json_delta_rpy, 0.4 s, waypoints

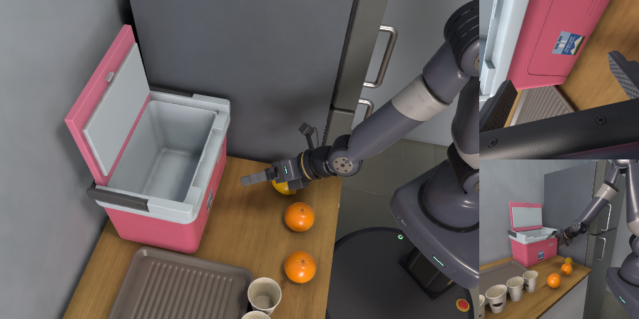R 452 -267 191, 59 -54 -60, -77 -15 -62, 105. Camera 809 231 1090, -31 -51 -80, -85 52 -1

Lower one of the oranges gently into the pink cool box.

{"arm": {"position": {"x": -70.9, "y": 73.7, "z": -61.7}, "rotation": {"roll": -15.3, "pitch": 17.8, "yaw": 6.8}}}
